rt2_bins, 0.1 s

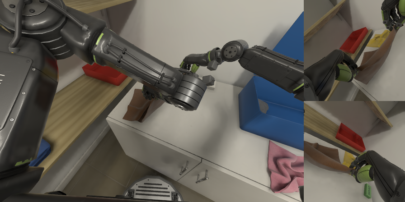R 585 -138 227, 15 18 -97, 61 75 24, 0, tips 16 45 122, 25 57 125, 4 56 125, -12 52 122, -28 53 110. L 419 -2 235, 21 13 -97, -84 -49 -25, 0, tips 16 -45 122, 18 -61 126, 5 -57 125, -12 -53 121, -27 -55 109. Base. Head 3 49. Camera 101 1 573, 66 3 -75, 5 -100 0

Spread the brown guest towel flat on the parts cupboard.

0 125 119 139 134 124 121 255 128 128 128 128 128 128 128 128 128 128 128 128 128 128 128 130 125 139 130 123 119 255 128 128 128 128 128 128 128 128 128 128 128 128 128 128 128 128 128 128 128 128
